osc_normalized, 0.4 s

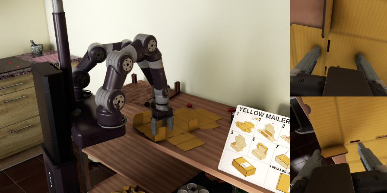R 373 -109 60, -1 0 -100, 100 1 -1, 92. L 479 80 15, 5 1 -100, 2 -100 0, 93. Base. Camera -476 -1386 845, 47 80 -36, 85 -52 -3

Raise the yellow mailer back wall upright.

[0.163, -0.015, 0.118, 0.000, 0.000, 0.000, -0.95, 0.000, 0.000, 0.000, 0.000, 0.000, 0.000, -0.99, 0.000, 0.000, 0.000]
